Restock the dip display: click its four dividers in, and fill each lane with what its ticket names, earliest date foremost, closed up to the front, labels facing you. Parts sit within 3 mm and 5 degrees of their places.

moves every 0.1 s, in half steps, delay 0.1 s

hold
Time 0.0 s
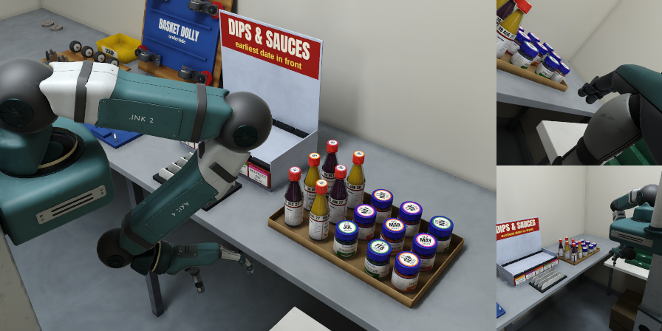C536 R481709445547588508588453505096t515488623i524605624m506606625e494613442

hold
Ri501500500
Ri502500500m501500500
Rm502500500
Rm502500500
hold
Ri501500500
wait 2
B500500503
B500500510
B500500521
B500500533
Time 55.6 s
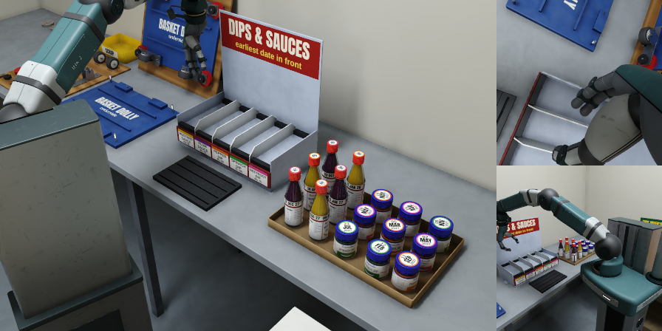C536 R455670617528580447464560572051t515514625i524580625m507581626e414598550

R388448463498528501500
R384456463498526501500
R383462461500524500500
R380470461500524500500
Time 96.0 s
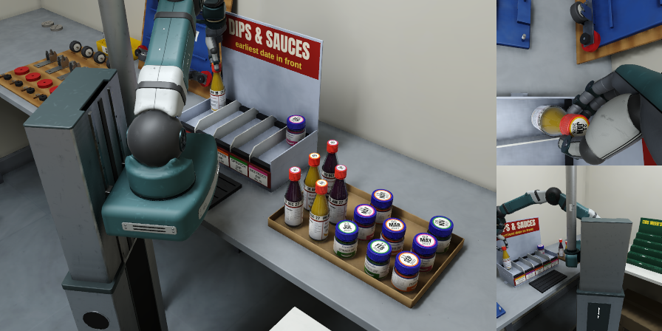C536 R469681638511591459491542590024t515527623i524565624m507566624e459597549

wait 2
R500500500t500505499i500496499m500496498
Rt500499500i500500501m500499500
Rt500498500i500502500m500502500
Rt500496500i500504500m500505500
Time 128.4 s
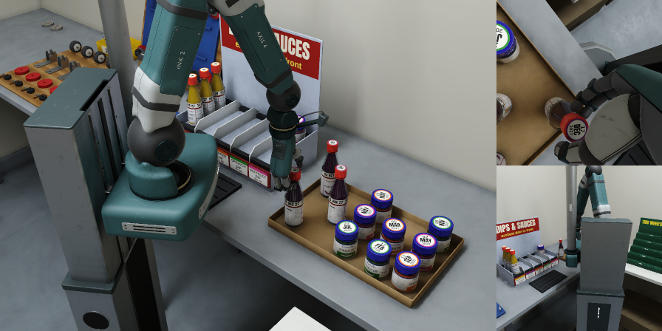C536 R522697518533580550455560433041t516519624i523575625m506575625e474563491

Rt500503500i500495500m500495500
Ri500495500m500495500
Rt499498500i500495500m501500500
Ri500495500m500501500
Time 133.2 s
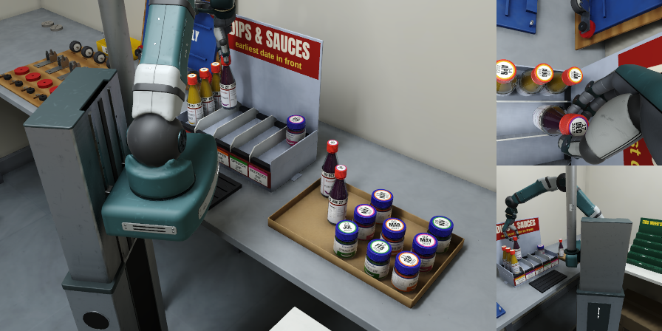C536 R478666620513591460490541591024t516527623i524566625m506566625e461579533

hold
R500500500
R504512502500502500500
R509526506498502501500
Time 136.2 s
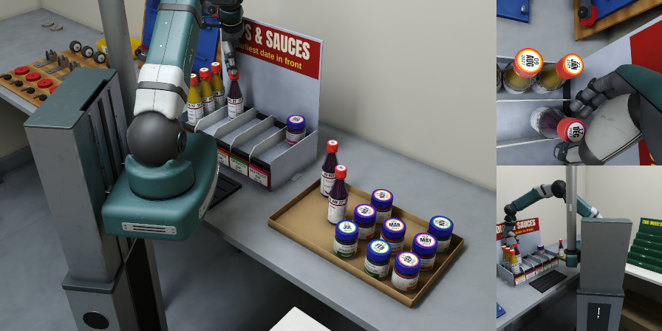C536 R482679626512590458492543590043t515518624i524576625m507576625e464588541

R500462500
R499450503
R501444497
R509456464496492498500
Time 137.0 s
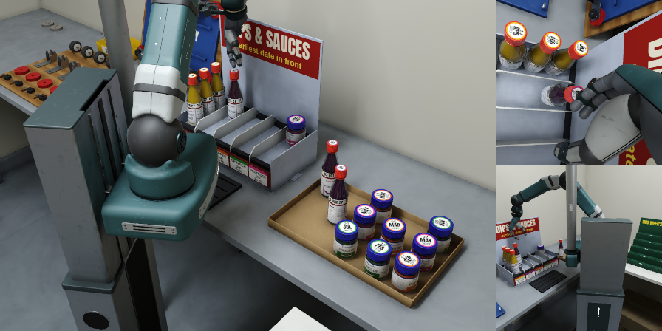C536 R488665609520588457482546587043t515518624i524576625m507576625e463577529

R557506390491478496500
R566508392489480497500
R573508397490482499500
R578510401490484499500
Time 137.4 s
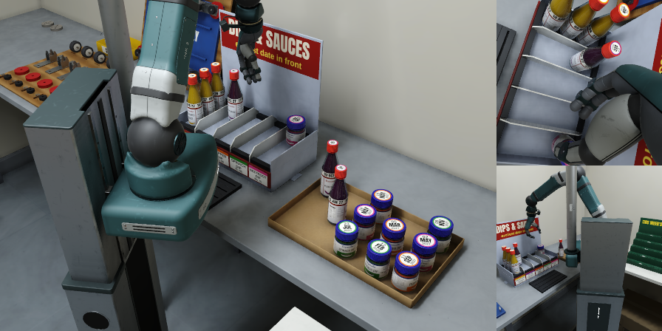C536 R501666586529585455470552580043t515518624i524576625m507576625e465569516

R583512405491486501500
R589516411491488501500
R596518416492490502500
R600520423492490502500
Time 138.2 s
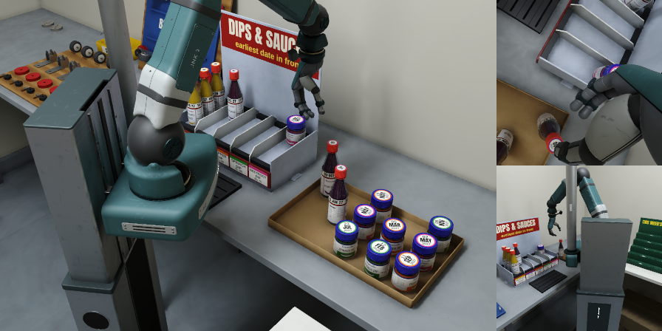C536 R539675552536580452456560567043t515518624i524576625m507576625e480569508

R552548478497486502500
R525532492
R508512498500496500500
hold
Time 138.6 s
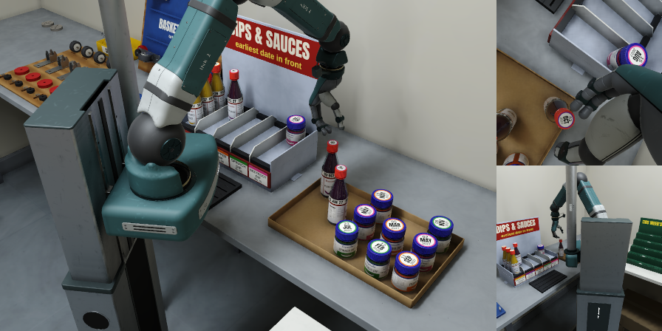C536 R549683548538580453450560562043t515518624i524576625m507576625e489575510

hold
R476470510502510499500
R446442523502518496500t500505499i500498500m500498500
R417440536506520494500t500502500
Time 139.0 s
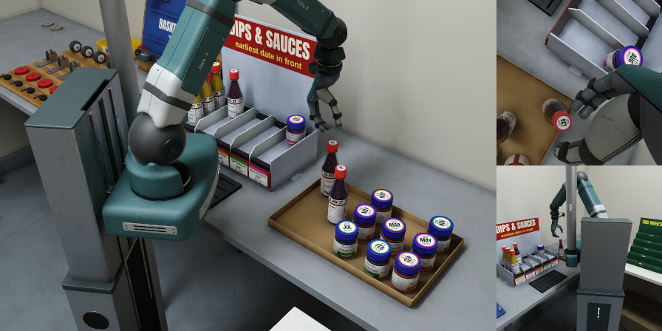C536 R546679550537580452453560564043t515518624i524576625m507576625e487574509

R404454549507518496500t500506500i500498500m500498500
R402468562505516497500t500499500i500501500m499500500
R403476571506516499500t500499500i500500501
R404480577508514498500
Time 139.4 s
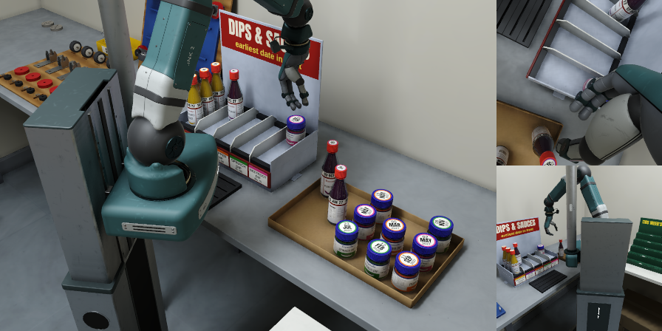C536 R525669561533581452463558573038t515522624i524574625m506574625e474567507

R407484582509514499500i500499500
R414490590507516500500m501499500
R418494596508518502500
R423496601510518501500
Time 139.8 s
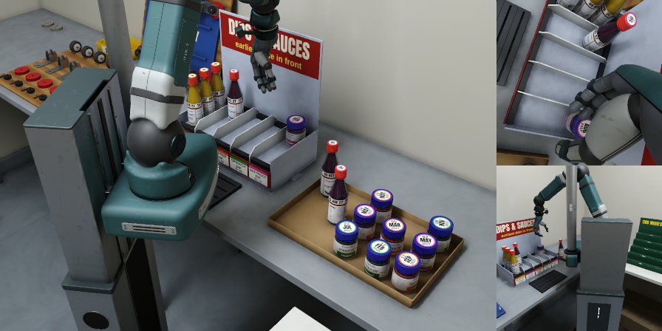C536 R506666579528584453472554580038t515521624i524573625m506574625e467566510

R428496605511520503500
R435500609509522504500
R442504612509524504500
R450508610510526505500
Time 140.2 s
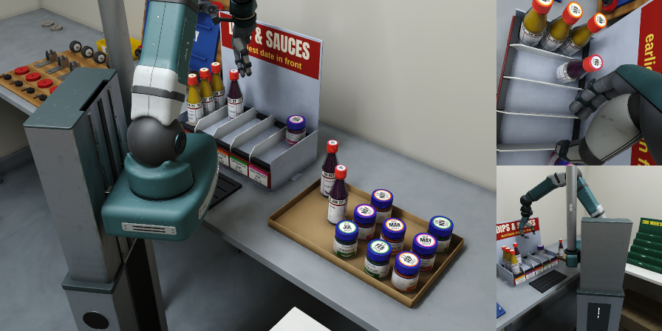C536 R492666601519587455484548586038t515521624i524573625m507573625e465571521

R459510602510526505500
R472516585508524505500
R481520565507520503500
R491514538
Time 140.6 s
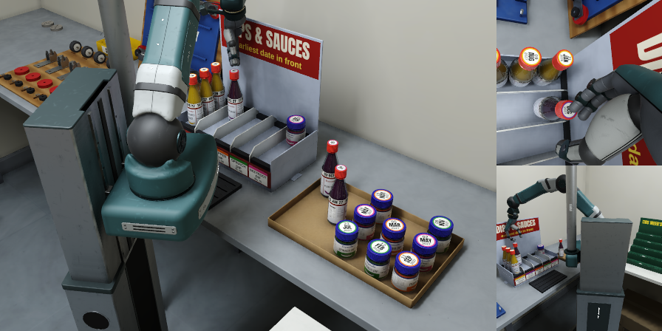C536 R484668621508590457498543590038t515521624i524573625m507573625e464581534

R497504514503504501500
R500500500
hold
R500504500
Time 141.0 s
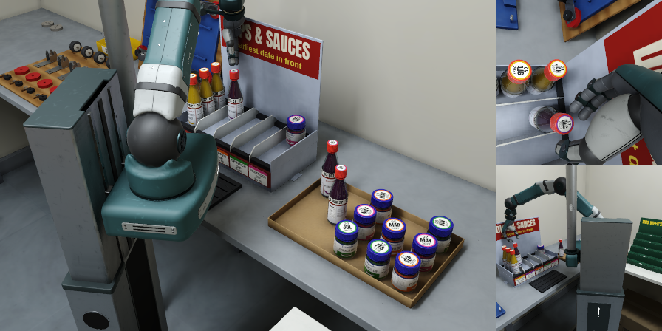C536 R483669624506591459501541591038t515521624i524573625m507573625e464584537

R500526500
R501550497
R502554499
R502540499
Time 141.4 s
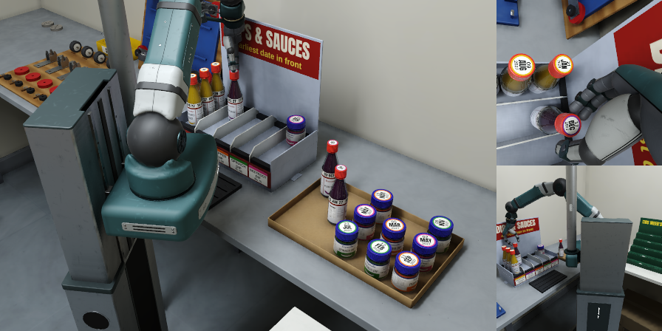C536 R483676624506591458501542591038t515521624i524573625m507573625e464585538

R499522498
hold
R500500500
hold
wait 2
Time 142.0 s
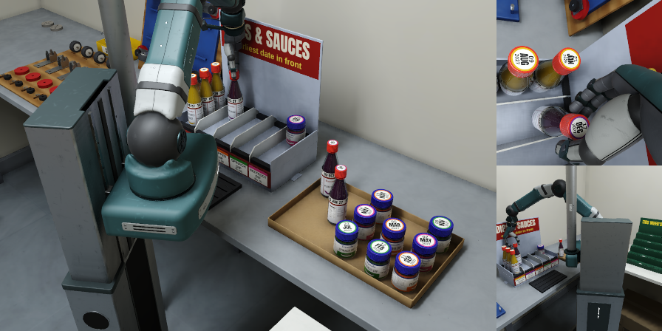C536 R483680624506591459501541591038t515521624i524573625m507573625e464587540

Rt500504500i500495500m500496500
hold
Rt500504500i500495500m500495500
Rt500504500i500495500m500496500
Ri500495500m500496500
Rt500501500i500499500m499500500
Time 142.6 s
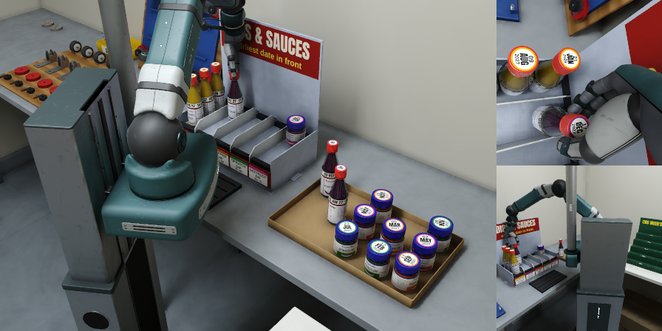C536 R483680624506591459501541591027t515525624i524567626m507568625e464587540

Rt500505499i499498499m500498499
Rt501512497i499495498m500495498
Rt501516496i499492498m500492498
Rm499492497
Rt501515496i499491498m499492497
Rt501514496
hold
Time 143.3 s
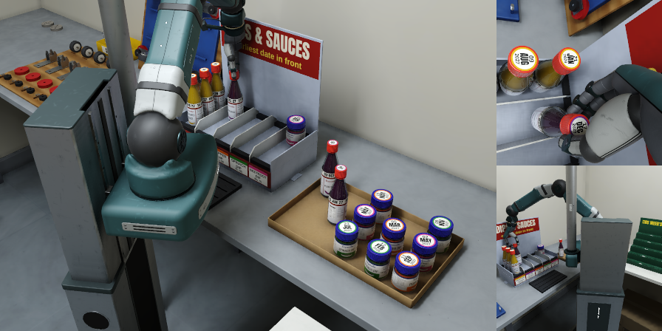C536 R483681624506591459501541591023t515528624i524566625m506566625e464587540

hold
hold
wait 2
R500498496
R501498495
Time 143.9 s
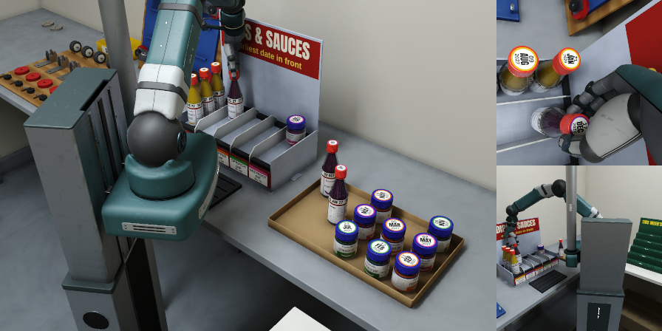C536 R483681624506591459501541591023t515528624i524566625m506566625e464587540

R500494496
R498488497
R498482497
R499474498
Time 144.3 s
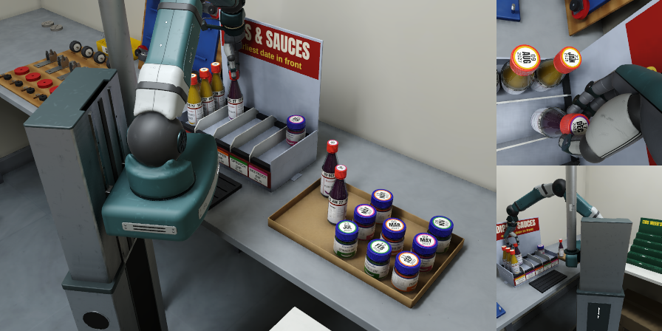C536 R483680623506591459501541591023t515528624i524566625m506567625e464586539

R499466498
R499466498
R499472498
R500482500
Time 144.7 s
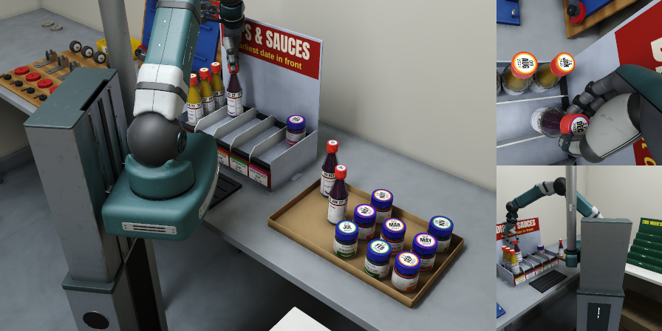C536 R483674623506591459501541591023t515528624i524566625m506567625e464584537

R500490500
hold
hold
hold
hold
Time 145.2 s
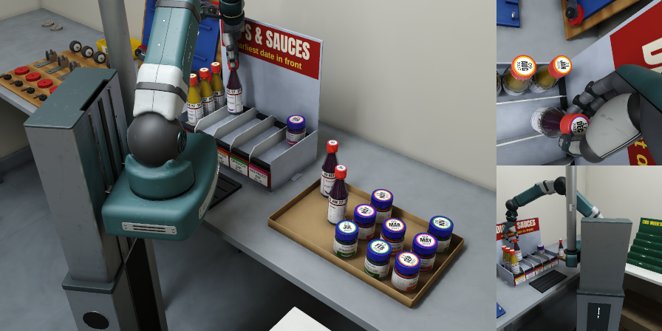C536 R483672623506591459501541591023t515528624i524566625m506567625e464583537

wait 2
R498504501502498499500t500513496i498491497
R499510503
R498514504502500499500
R499518505504500500500
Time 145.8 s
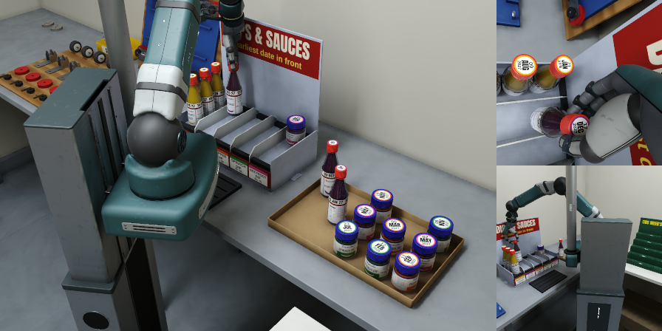C536 R483674623507591459500541591023t515528623i523566625m506567625e464584537

R499520505
R498518504
R499516503502500499500
R501512502
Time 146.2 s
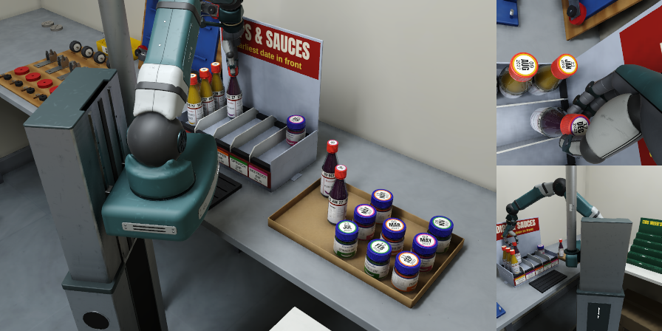C536 R482678625507592461500539592023t515528623i523566625m506567625e464585538

R502508499
R500506500
R500502500
hold
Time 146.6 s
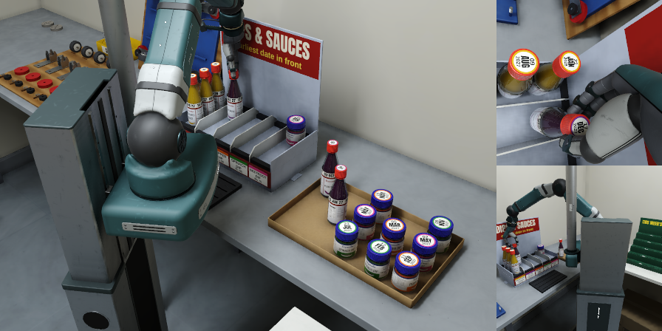C536 R483681625507592461500539592023t515528623i523566625m506567625e464586539

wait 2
R500500500t500510498i499493498m501494498
Rt500503499i500498499m500498499
Rt500499500i500501500m500501500
Rt500497500i500503500m499503500
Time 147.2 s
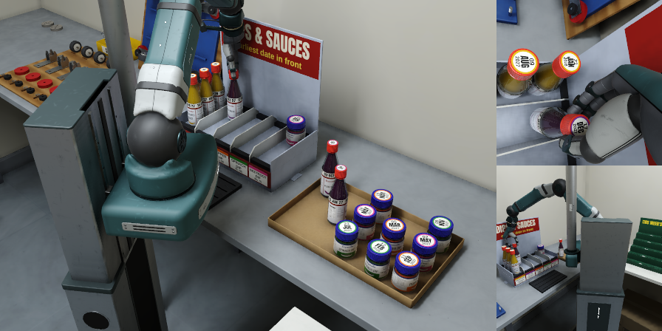C536 R483681625507592462500538592024t515528624i524566625m506567625e464586539

Rt500496500i500505500m500505500
Rt500492500i500509500m500508500
Ri500507500
Rm501503500
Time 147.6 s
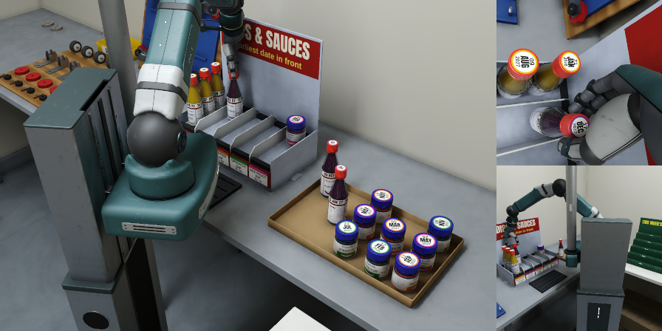C536 R483681625507592462500538592034t514523624i524572625m506572625e464586539

hold
R500496500
R498492501t501499500
R499488503t501499501
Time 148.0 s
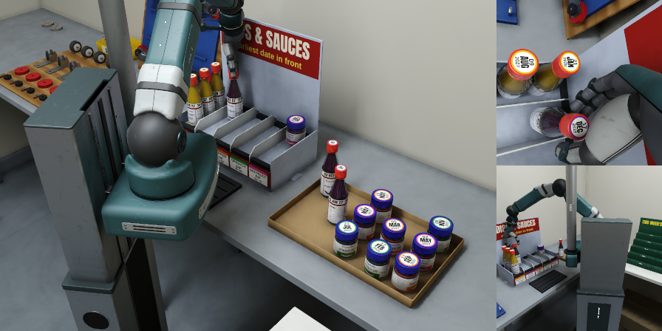C536 R483680625507592462500538592042t514518624i524576625m507576625e464586539

R501482502
R501472502
R501462502
R499450503
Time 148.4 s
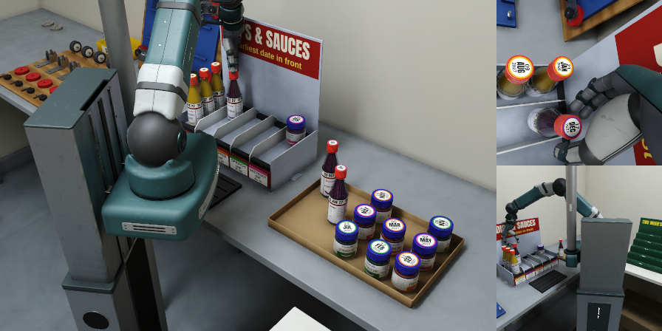C536 R483676626507592462500538592043t515517624i524576625m507576625e464585538

R500444496499498498500
R509456464496490498500
R521476426492480495500
R532492399491474494500
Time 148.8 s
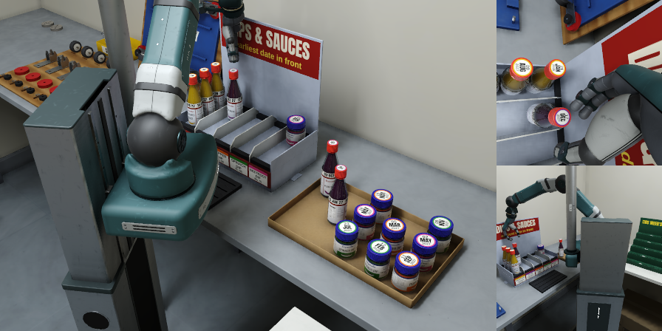C536 R484666621510591461496540592043t515517625i524576625m507576625e463581534

R540500389490474495500
R551504387488474496500
R559506389488474496500
R567508394488478496500
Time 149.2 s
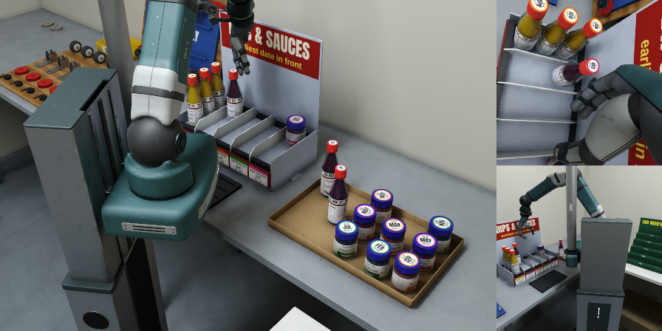C536 R494666598522588457481547586043t515517625i524576625m507576625e464571521

R570508396489480497500
R577510399487482498500
R583512405488484500500
R590514410488486500500
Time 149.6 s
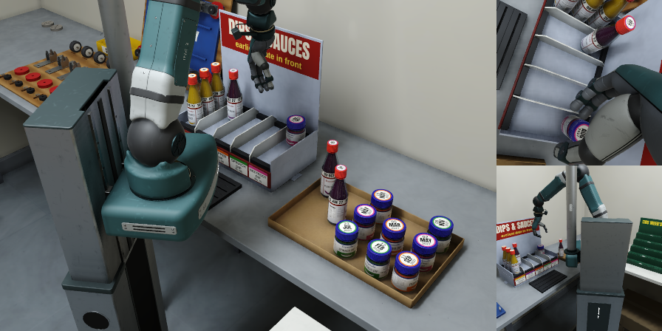C536 R509668576530584455470554579043t515517625i524576625m507576625e467566511

R595518414489486502500
R599522421490486503500
R602526429492486502500
R601532439493484504500
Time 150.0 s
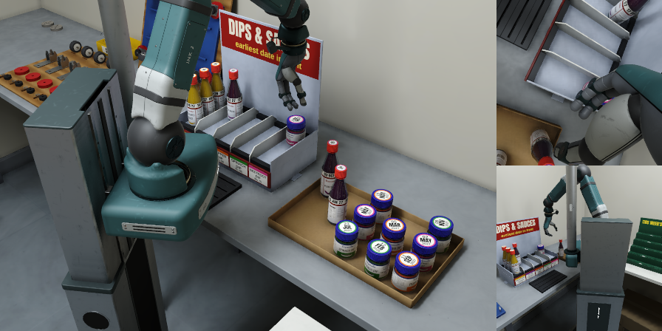C536 R529671558534581452461559571043t515517625i524576625m507576625e474567507

R595538449493484504500
R576546463495484503500
R552548478497484502500
R525532492498490501500
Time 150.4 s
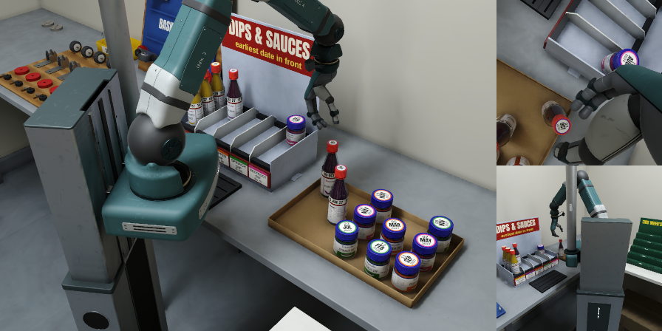C536 R547680549537580453452560564043t515517625i524576625m507576625e486572509

hold
R500500500
hold
R502504499t500497500i500503500m500504500
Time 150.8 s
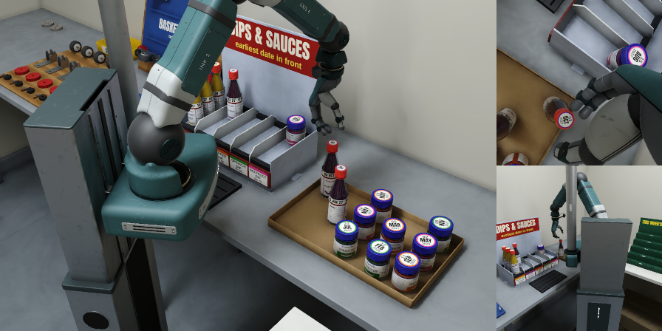C536 R549683548538580454450560562043t515517625i524576625m507576625e489575510

R502524499
R502546499
R502556499
R502552499
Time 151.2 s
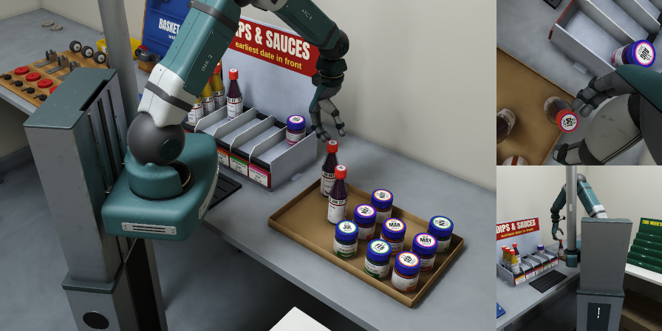C536 R549689548538580453450560562049t515515625i524579625m507579625e491577511

R499540498
R499528498
R500516500
hold
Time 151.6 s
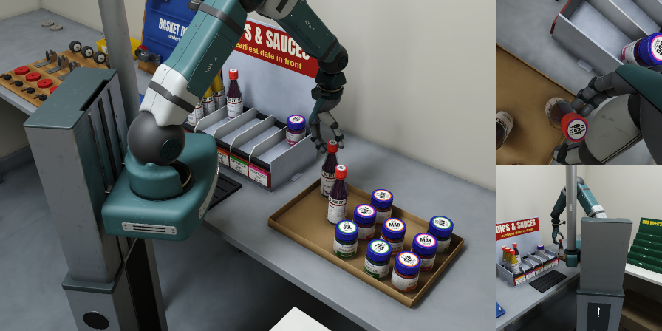C536 R549697548538580453450560562049t515515625i524579625m507579625e494580514

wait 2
Rt500506500i500495500m500495500
hold
Rt500506500m500495500
Rt500505500i500496500m500496500
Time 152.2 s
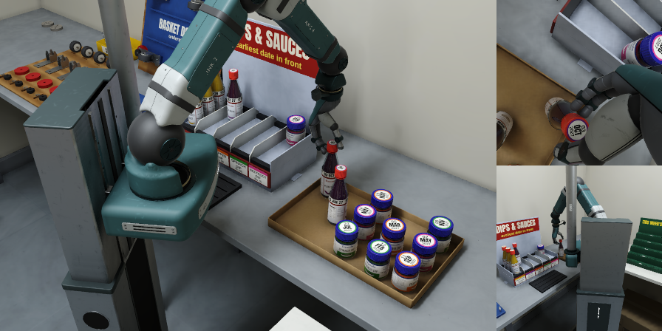C536 R549698548538580454450560562042t515519625i524575625m507576625e494581514

Rt500504500i500496500m500496500
Rt500504499i500496500m500501500
Rt500499499i500496500m500501500
Rt500499500i500496500
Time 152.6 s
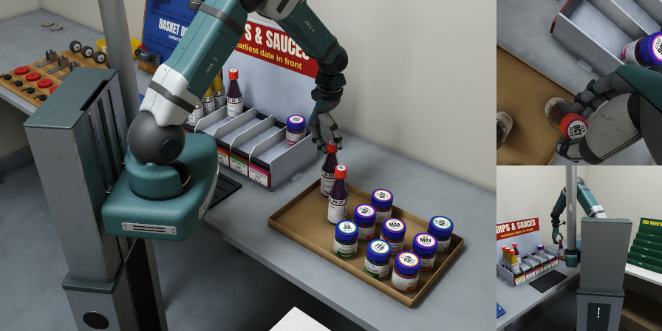C536 R549697548538580454450560562034t515523624i524570625m507574625e494581514

Rt500503500i500499500m500498500
Rt501511498i499498499m500495499
Rt501517496i499496499m499493498
Rt501512497m500495498
R498500501t501510498
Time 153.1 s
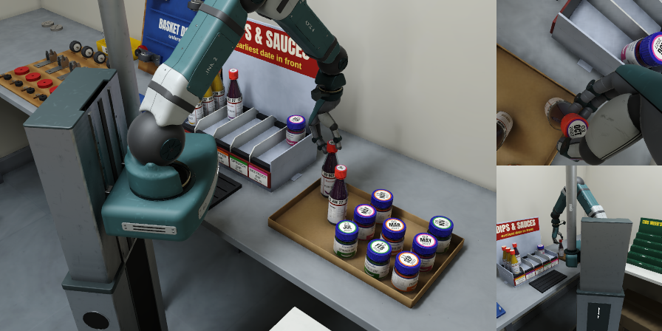C536 R549697548538580454450560562032t515524624i524570625m506573625e494581514

R498500504500498500500t501511498i499494499m500494499
R494500506t500510498i499495499m500495499
R490500511500496500500
R488498514500494500500i500495499
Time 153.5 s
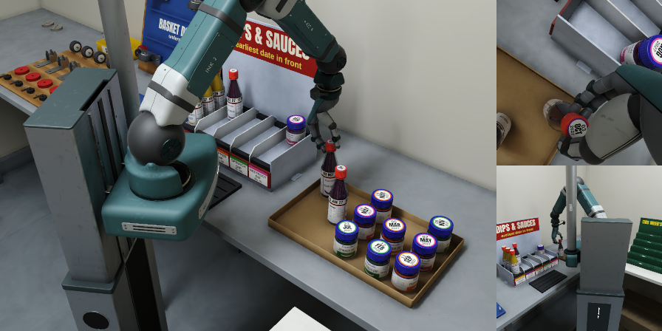C536 R548697549539580454449560561031t515525624i523569625m506572625e494580515

R488498514t501511498i500494499m500495499
R488494512500496500500t501507499i500496499m500496499
R492488510t501508499i499494499m500495499
R496478505t500508498m500494499
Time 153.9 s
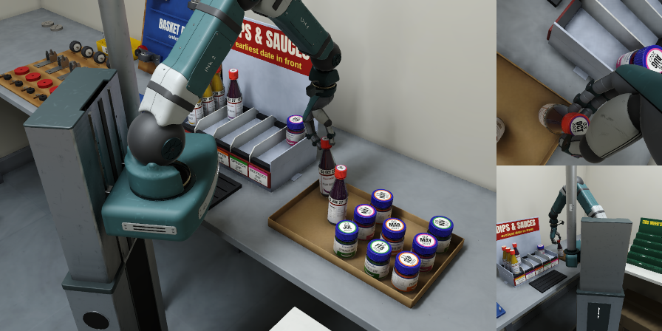C536 R546696552540580455447560559026t515529623i524568625m506571624e492580516

R499468503t500509498i499492498m500493499
R497448502t501511497i499491498m500493498
R491428505500502500500t501512497i499491498m500492498
R478416518502510499500
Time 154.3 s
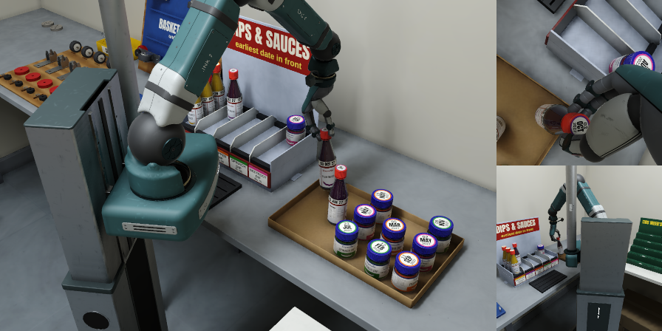C536 R545688553541580456447560560025t515529624i524568625m506570625e490577514

R457416533503520498500
R437424550505524497500t501511497
R421438562507526496500
R412452570508526498500
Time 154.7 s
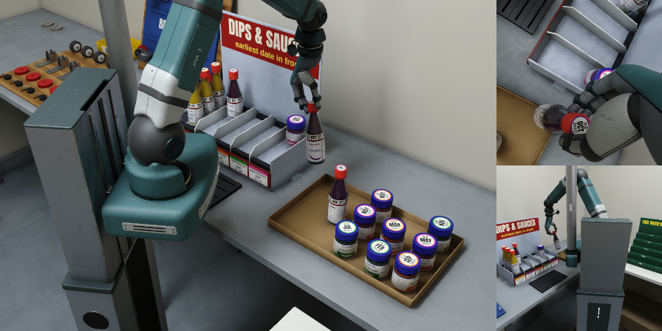C536 R534671561536580453457559568024t515530624i524568625m506570625e480571510

R405464574508526498500
R401474579509524499500
R399482580509524499500
R399488580510524501500
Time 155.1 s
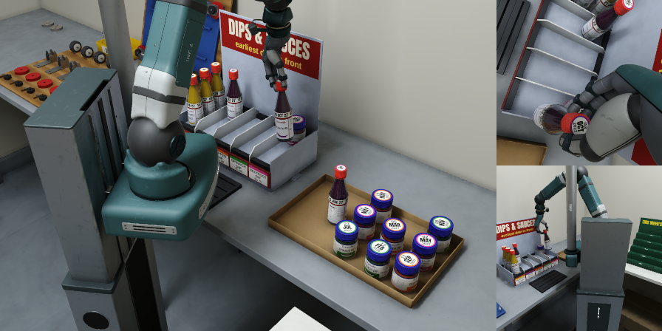C536 R514664577528583452471555578024t515530624i524568625m507570625e471568511

R396490579511524503500
R396494579511526503500
R400498577512526504500
R406504573510524505500
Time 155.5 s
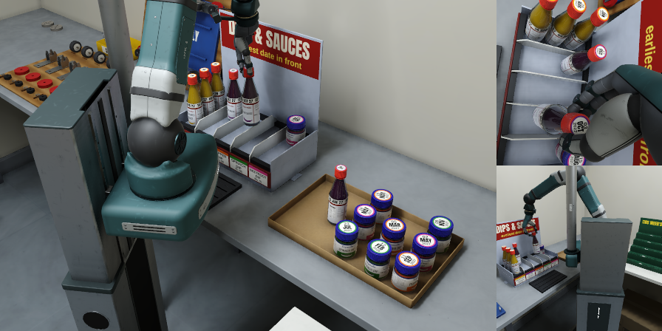C536 R492663594517587454486549586024t515530624i524568625m507570625e464568516

R415508568509524506500
R429510557508520505500
R444510543508516505500
R461510528505512504500
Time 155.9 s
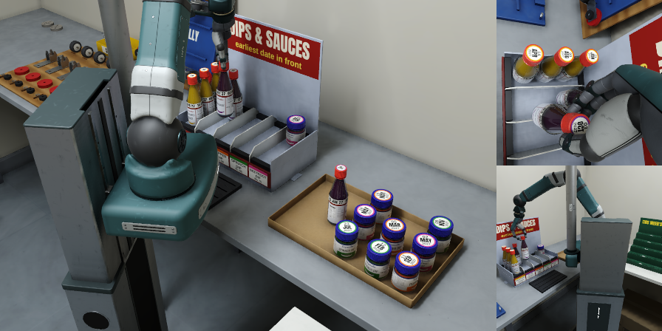C536 R475665608507590457498543590024t515530624i524568625m507570625e459571523

R477508516504508502500
R488504507
R497500502
Ri498491497m500493497
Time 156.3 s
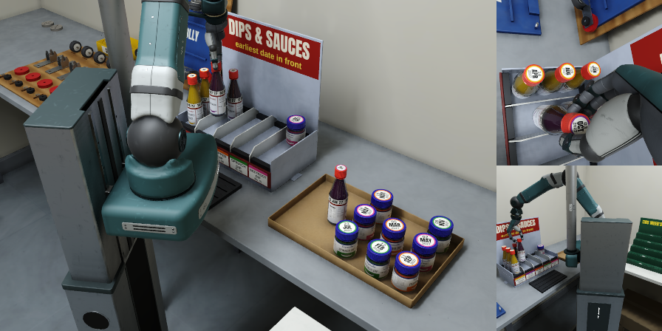C536 R471666611504591459502541591024t515530624i524568625m506569625e458573525

hold
hold
R504512502
R507528508500496500500
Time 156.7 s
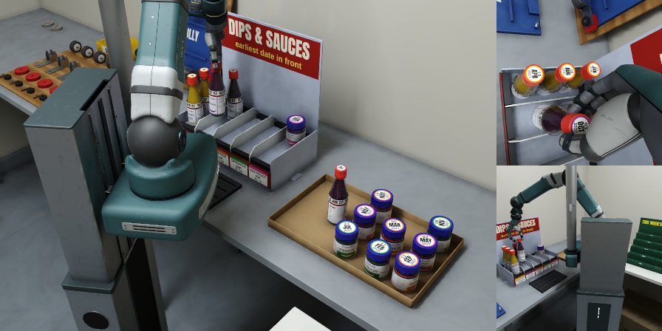C536 R471667611504591459502541591023t515530624i524567625m506569625e458573525

R512536512499492498500
R516536514499492498500
R514532512499492498500
R511528510
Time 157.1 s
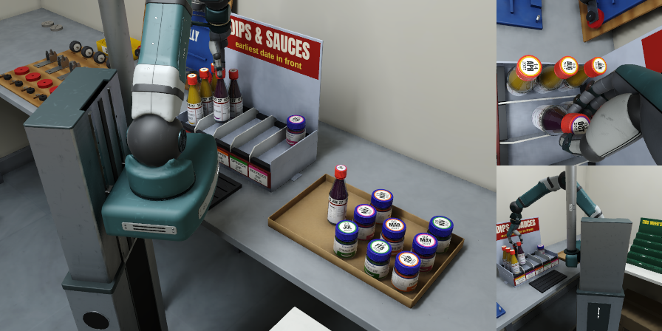C536 R474675613507590458498542591023t515530624i524567625m507569625e459576530

R506522506
R504514502
R502508499
R500506500
